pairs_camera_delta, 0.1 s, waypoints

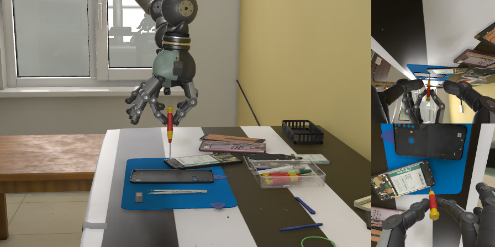R -33 -13 1181, -9 98 19, -98 -5 -18, 5, tips 0 -13 144, 23 78 145, 0 10 146, -23 78 145. L -36 -36 1350, 4 84 -54, 100 -1 5, 29, tips 0 25 129, 23 -102 129, 0 -22 131, -23 -103 129. Base. Camera 1051, 0 -97 -22

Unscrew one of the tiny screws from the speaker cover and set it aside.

R: position x=+1 y=+3 z=-1 rotation rx=-0.2 ry=-40.6 rz=-8.9 grip=-5 thumb thumb_x=+0 thumb_y=+18 thumb_z=-10 index index_x=+0 index_y=+0 index_z=-1 middle middle_x=+0 middle_y=-30 middle_z=-18 ring ring_x=+0 ring_y=+0 ring_z=+0 | L: position x=+0 y=+0 z=+0 rotation rx=+0.3 ry=+0.0 rz=+0.0 grip=+1 thumb thumb_x=+0 thumb_y=+1 thumb_z=+0 index index_x=+0 index_y=+0 index_z=+0 middle middle_x=+0 middle_y=+0 middle_z=+0 ring ring_x=+0 ring_y=+1 ring_z=+1 | base forward=+0 left=-1 turn_left=+0.0
